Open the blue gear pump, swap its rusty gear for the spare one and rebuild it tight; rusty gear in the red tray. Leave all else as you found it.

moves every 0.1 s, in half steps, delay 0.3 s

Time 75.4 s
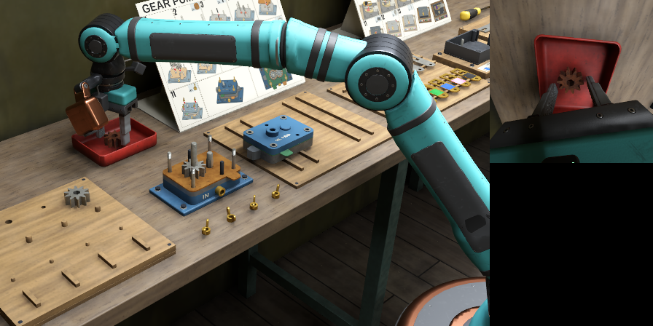C532 R434696588500600500589500454056

R487440377500490500500
R485456364500490500500
R484468360500490500500
R485476358500490500500
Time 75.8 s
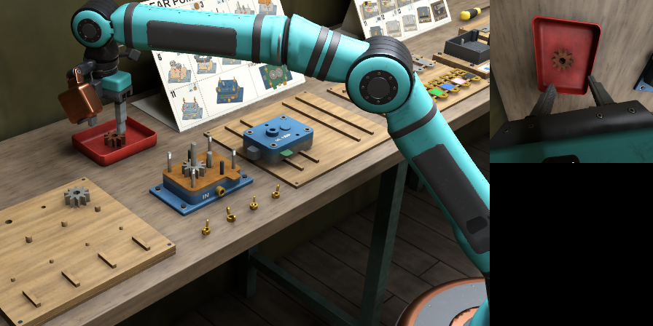C532 R433686577500600500590500457064

R485482358499488502500
R485492356499488502500
R485502358499488502500
R487518375500490500500
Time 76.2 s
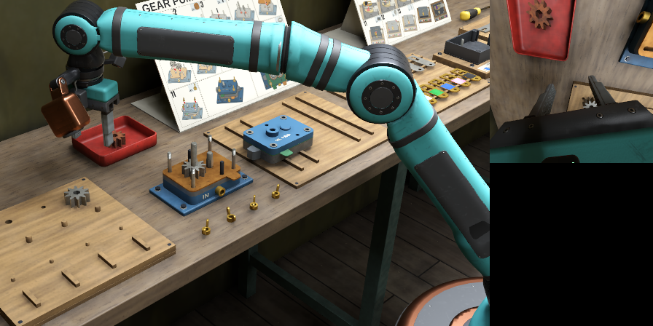C532 R430680554500600500593500462064

R492538406
R496542444
R499528472
hold
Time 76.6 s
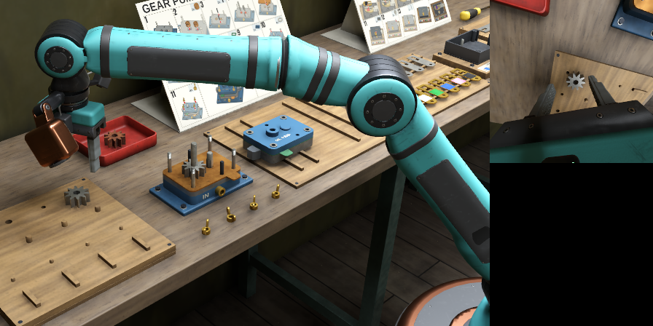C532 R428682531500600501595500468064

hold
hold
R503510497
R503526497500498500500
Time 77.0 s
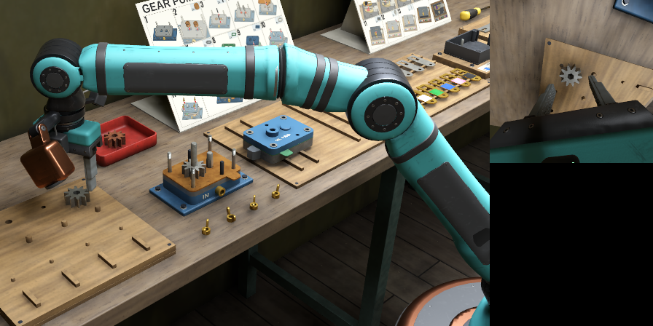C532 R427687526500600500595500469064

R503536497
R503538499
R503526499
hold
hold
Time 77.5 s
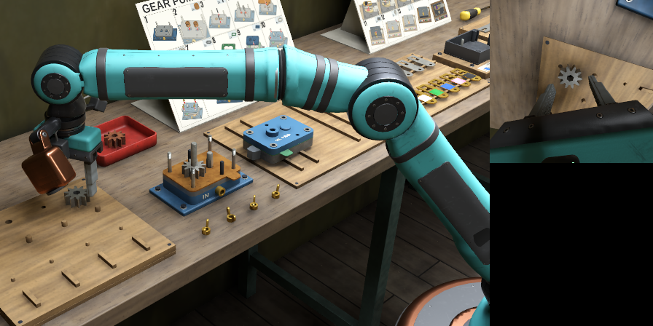C532 R427691525500600500595500469064

hold
R503496499500500500460
R503496499500500500460
R503498499500500500460
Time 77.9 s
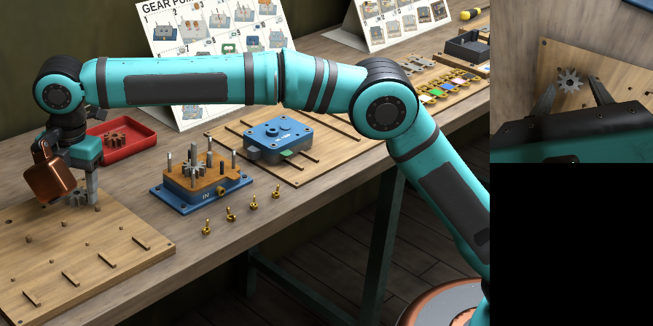C532 R427694525500600500595500470064

R503498499499500502490
R503492499500500500490
R503472499500500500490
R508446501500502500500
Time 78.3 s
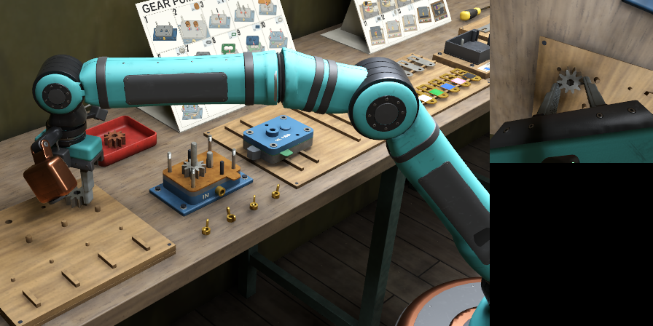C532 R427694525500600500595500470045

R530420510500510500500
R557406524500522500500
R587410536500532500500
R604420542500540500500
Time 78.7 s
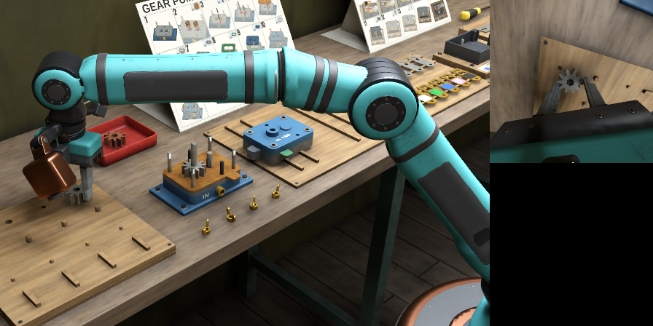C532 R428690526500600500595500469045

R616434545500542500500
R619442547500544500500
R621448549502546501500
R622452550502548501500
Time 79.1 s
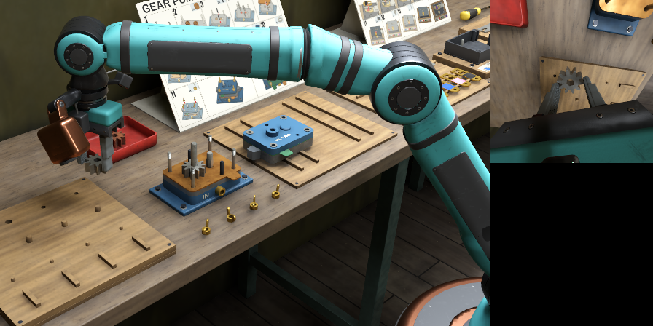C532 R439677531500600500589500455045

R624458550500548500500
R625462549500546500500
R626474551500548500500
R621492547501546498500
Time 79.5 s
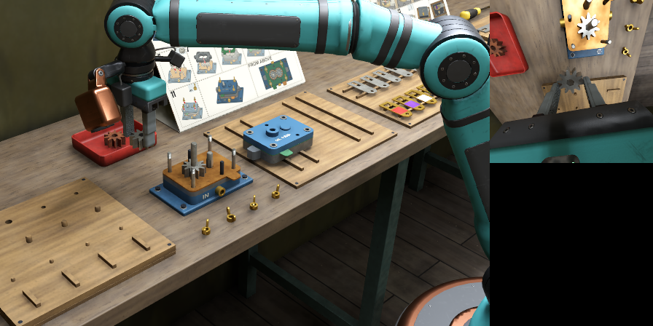C532 R459668539500600500574500432045

R593526536501534498500
R560558522501522498500
R528576510
R511574504
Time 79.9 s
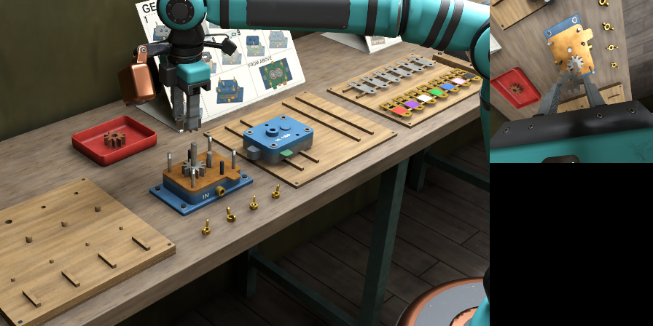C532 R480664548500600500552500415045

R504548499
R503522499
hold
hold
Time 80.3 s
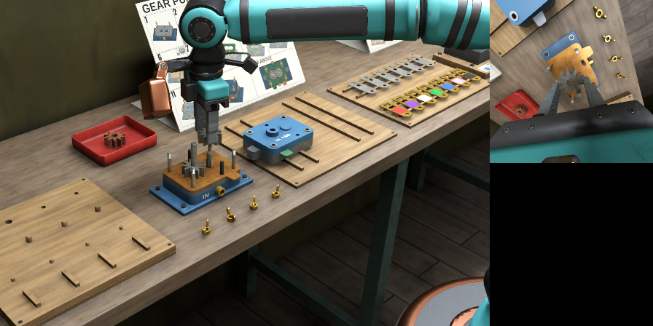C532 R487675551501600500543500410045

hold
R502510501
R500524500
R500534500500502500500
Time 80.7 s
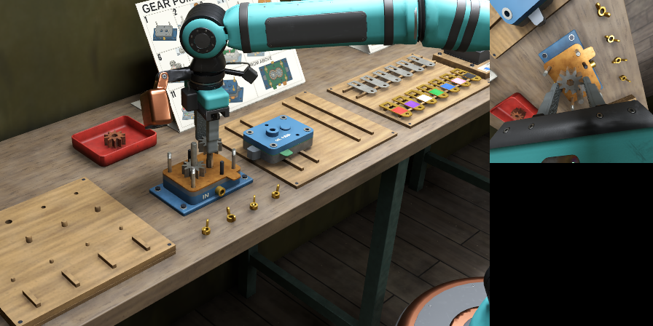C532 R487679551501600500543500410045

R501534498
R503524499
hold
hold
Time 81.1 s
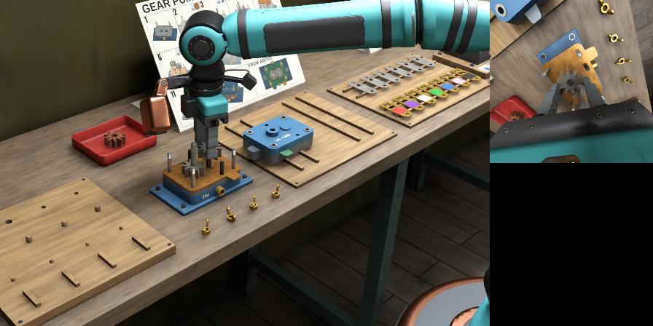C532 R487683551501600500543500410045

hold
hold
R503504499
R503512499
R503516499
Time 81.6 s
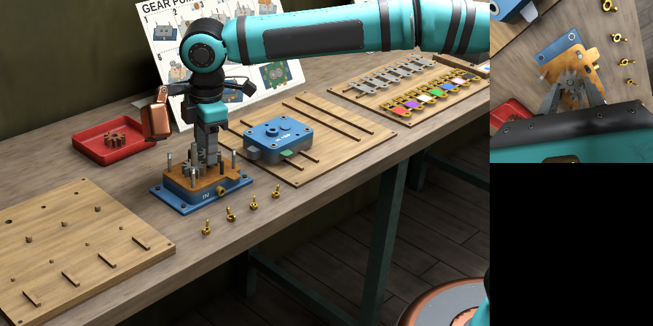C532 R487686551501600500543500410045

R503512499
R503506499
hold
hold
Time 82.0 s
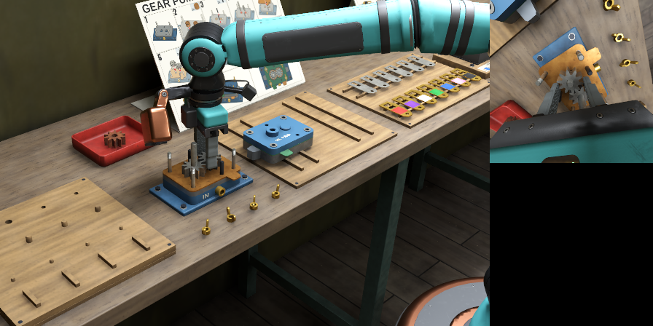C532 R487688551501600500543500410045

R503500499500500500511
hold
hold
hold
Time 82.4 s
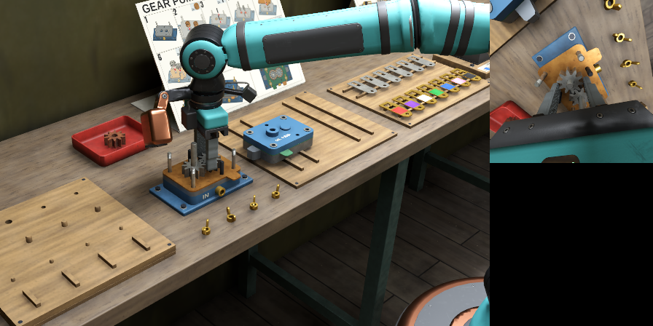C532 R487689551500600500543500410045

R503492499
R503470499
R504442499
R511416506499498502500
R521406518499494502500
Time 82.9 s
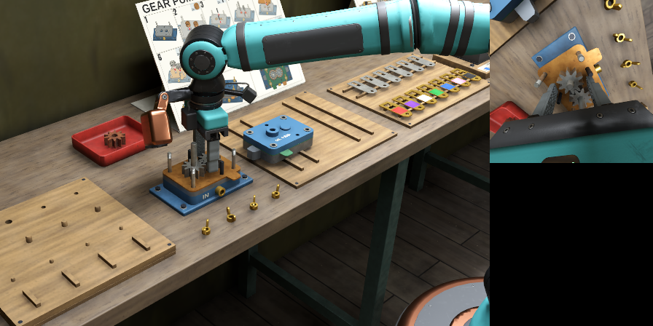C532 R487689551501600500543500410056

R549420542500488500500
R575446565500482500540
R596474583500478500540
R604494592500476500540
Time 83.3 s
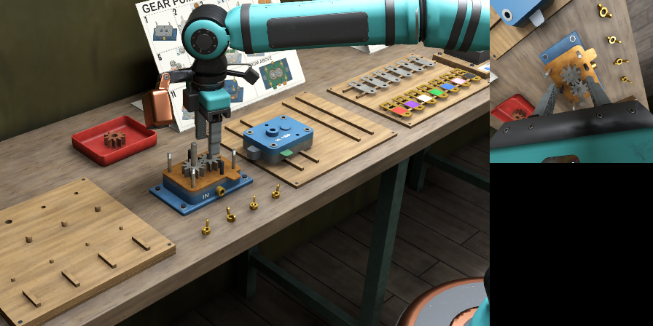C532 R488677552500600500544500410056

R604510592503476499527
R602520591503476499500
R601532589503478499500
R595544583500480500500
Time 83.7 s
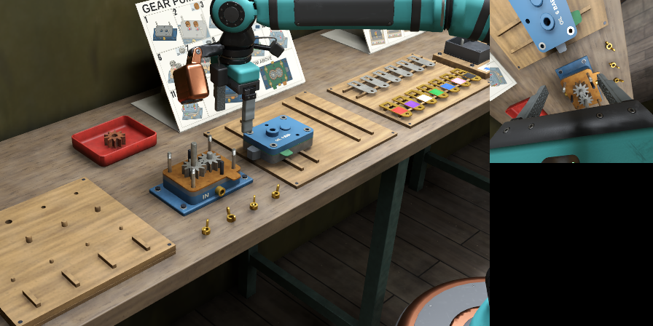C532 R502671565500600499554500416102

R574556563500484500500
R548560539500488500500
R525544519
hold
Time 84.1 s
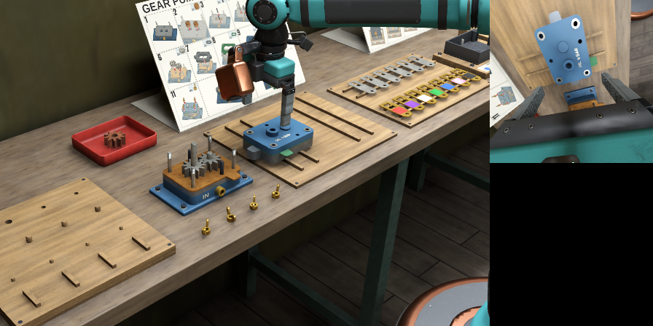C532 R519676581500600500565500424110

hold
R503500499
hold
hold
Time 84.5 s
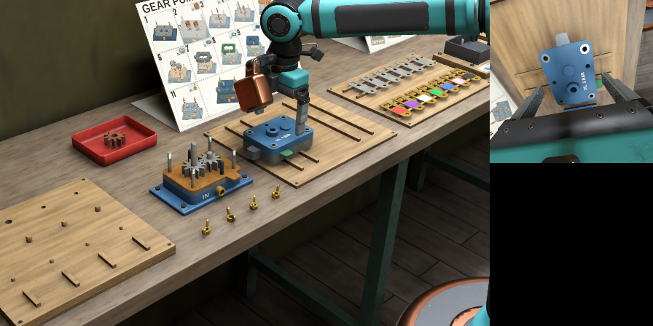C532 R525684586500600499569500428110

hold
R503522499
R503546497
R503564497
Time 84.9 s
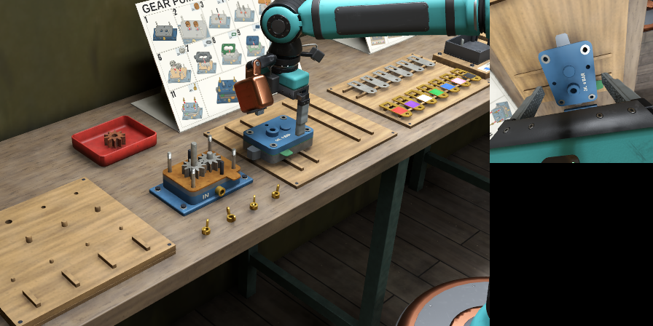C532 R525685586500600500569500427110

R503564497
R503546499
R503522499
hold
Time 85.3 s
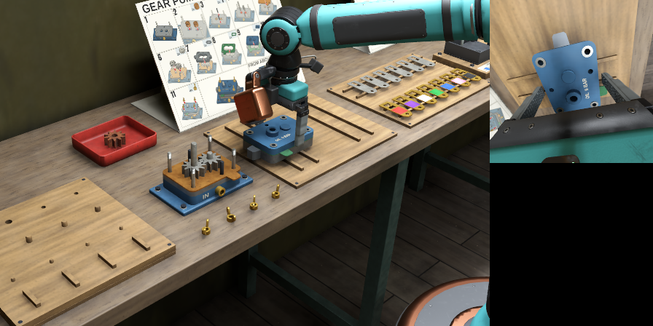C532 R525693586500600500569500427110

hold
R503498499502502501460
R503498499500502500460
R503498499500500500460
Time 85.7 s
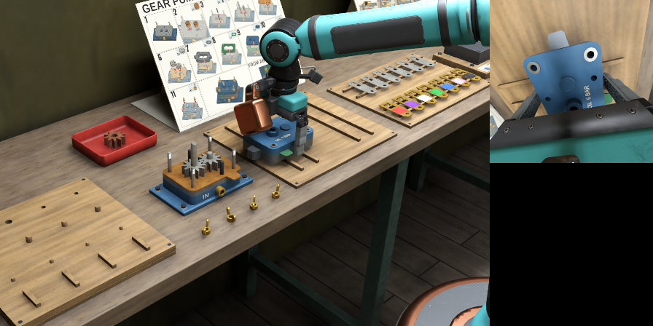C532 R525697586500600500569500427110

R503498499500500500490
R503494499500500500490
R503474499500500500490
R501450498
R493420489
R480398478
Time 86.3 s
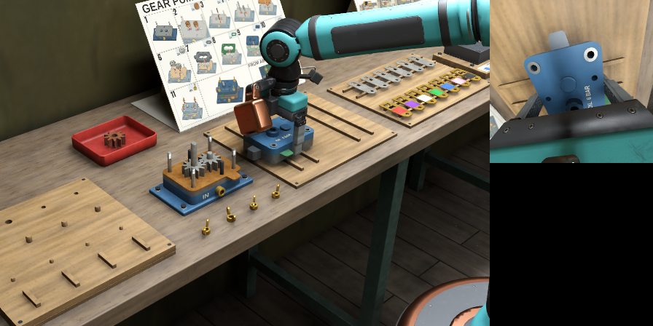C532 R525697586500600500568500427098

R460396461
R445406445
R431420435
R426428426
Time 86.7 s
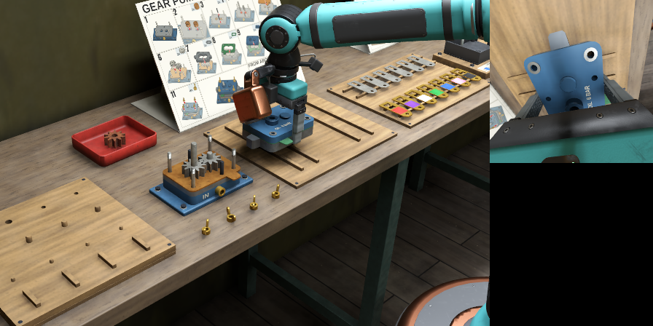C532 R524688585500600500568500427098

R423434423
R421440423
R419444422
R417450419
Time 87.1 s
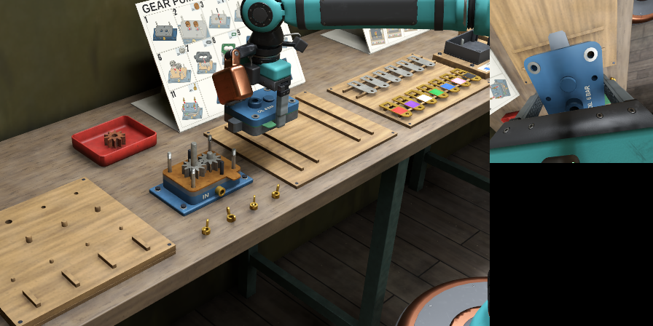C532 R513674575500600500568500427098

R416458417
R417474419
R433510435
R454546455
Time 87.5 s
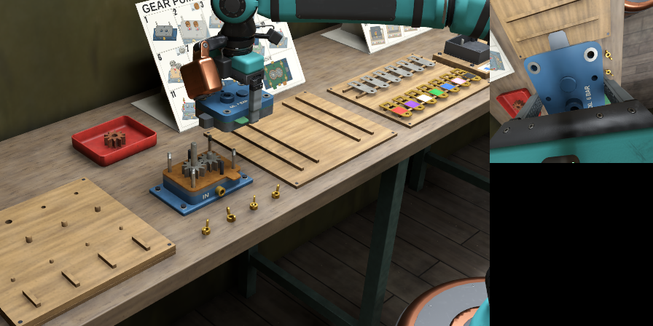C532 R499666562500600500568500427098

R477568475
R491570489
R501548496
hold
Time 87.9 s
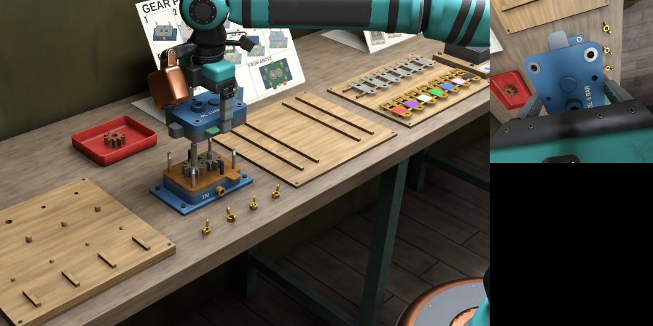C532 R487667550500600500568500427098

R504500499
hold
hold
hold
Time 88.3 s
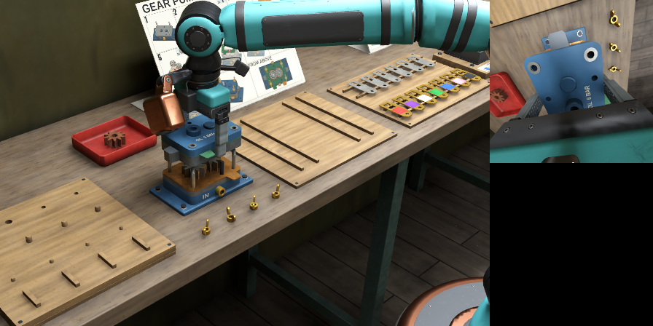C532 R485677549500600500568500427098

R501504498
R501514498
hold
R503502499
hold
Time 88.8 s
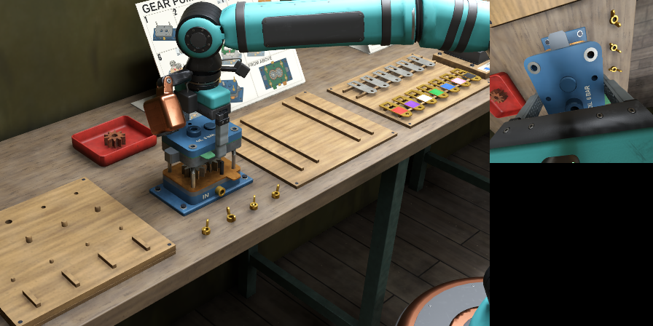C532 R485678549500600500568500427098

hold
R503504499
R503516499
R503526499
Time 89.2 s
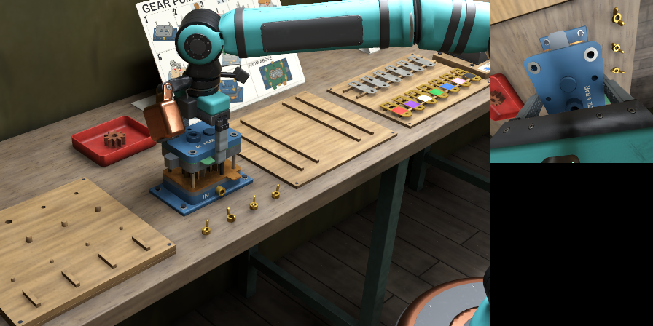C532 R485680549500600500568500427098

R503526499
R504516499
hold
hold
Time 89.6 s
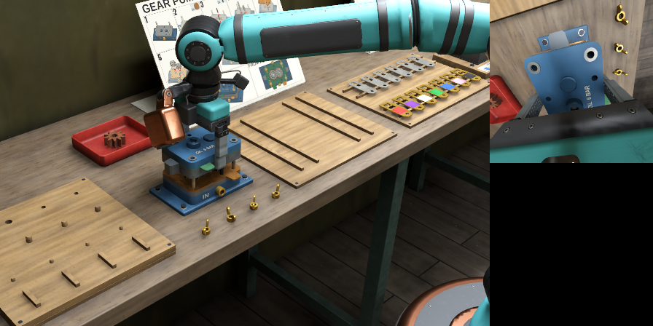C532 R485685549500600500568500427098

R503490497
hold
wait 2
R503502499
R503512499
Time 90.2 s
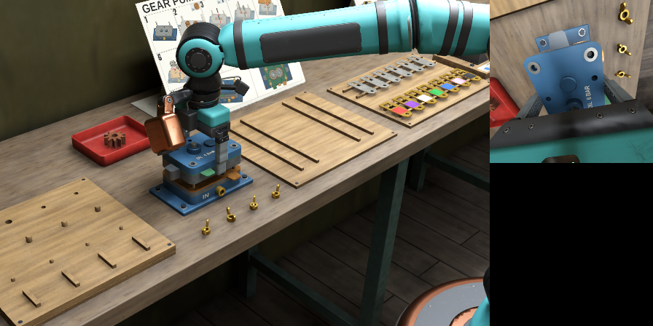C532 R485687549500600500569500427098

R503516499
R503512499
R503504499
hold
hold
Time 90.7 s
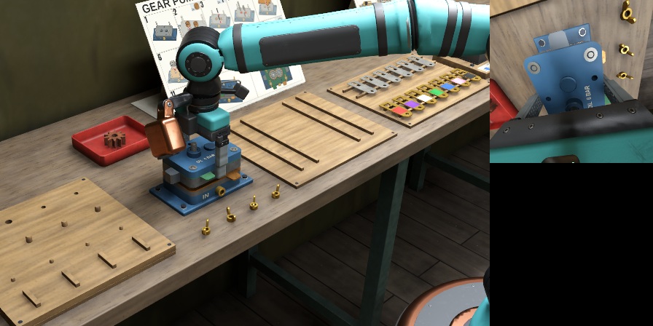C532 R485689549500600500569500427098

R503502497500500500512
hold
hold
hold
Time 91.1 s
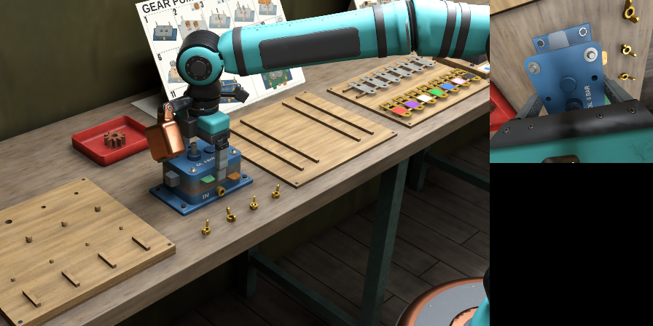C532 R485691549500600500568500427098

R500494500
R502468501
R503438499
R505408497500498500500
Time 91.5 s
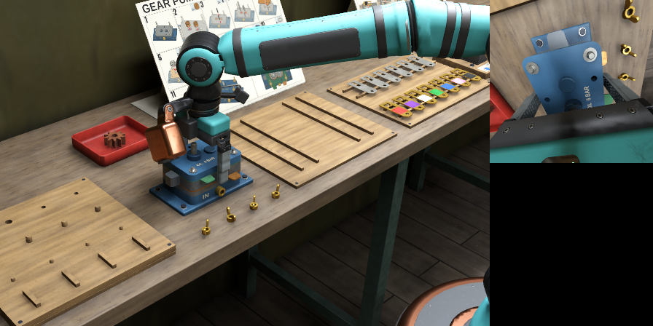C532 R485691549500600500569500427110

R511396491500490500500
R541408472500464500500
R579436448500436500460
R605482432500416500460
